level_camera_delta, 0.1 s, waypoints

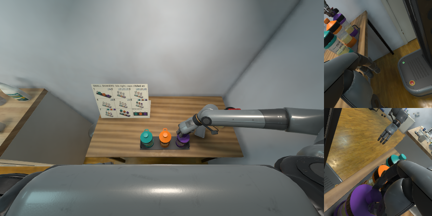R 137 651 217, 1 100 1, -97 1 -25, 18, tips 17 27 123, 25 65 125, 6 58 123, -14 43 56. L -361 785 14, 0 100 -1, -97 -1 -25, 80, tips 17 2 124, 28 -95 125, 6 -95 125, -17 -96 121. Base. Head 0 58. Camera 1650, 0 85 53, 100 0 0

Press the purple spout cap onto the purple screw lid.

R501500500500500501486t505534487i498478492m500489495r500500500 L501500501500500500501t500501500i500500500m500500500r500500500 B500500500 E497499
